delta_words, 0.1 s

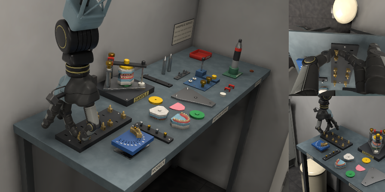R -131 540 815, 3 100 -2, -81 3 59, 9, tips 0 -18 175, 30 105 172, 0 14 177, -30 108 169. Camera 589, 4 45 89, 100 -9 0

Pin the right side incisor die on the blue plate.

R right 6 up 29 ccw 3 close 9t500511496i500504497m500483492r500492505
